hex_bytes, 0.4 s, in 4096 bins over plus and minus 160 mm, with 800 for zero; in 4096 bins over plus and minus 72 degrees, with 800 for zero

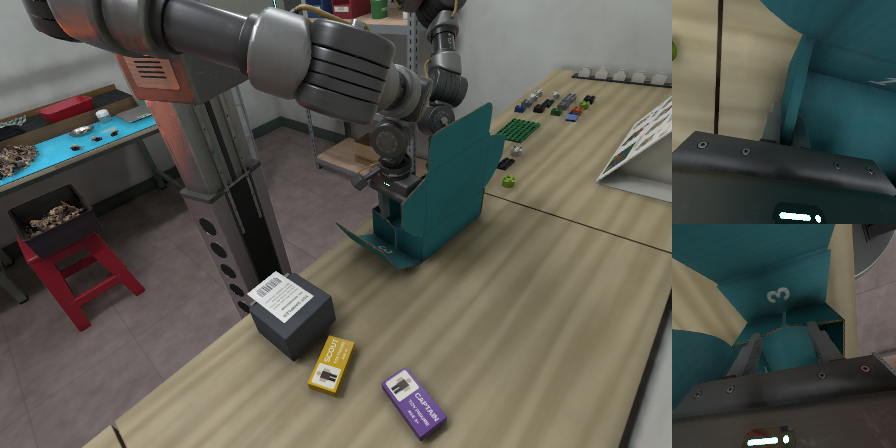R 76 507 630, 1 100 0, -62 1 78, 63. L 254 566 772, 26 92 -30, -76 1 -65, 10. Base. Camera 596, -8 62 78, 99 12 0

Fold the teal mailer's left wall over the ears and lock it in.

8008008008008008006D07D57FA8547FE7F6804EB1800800800
